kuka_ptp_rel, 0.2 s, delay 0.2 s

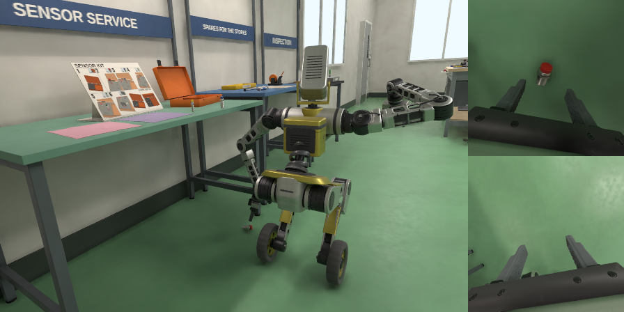R joints 139 76 -114 122 -82 95 -125, 380 -331 704, 29 -6 -95, -20 -98 0, 70. L joints 26 52 -114 77 -152 38 11, 121 412 105, -11 27 -96, -93 -37 0, 71. Torso joints 7. Base. Camera -1350 -457 1011, 80 53 -28, 54 -84 -5

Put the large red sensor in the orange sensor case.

L: PTP_REL {A1 -0.95, A2 -1.99, A3 -0.09, A4 -3.79, A5 0.17, A6 -1.86, A7 -0.83}
L: GRIP(64.0)
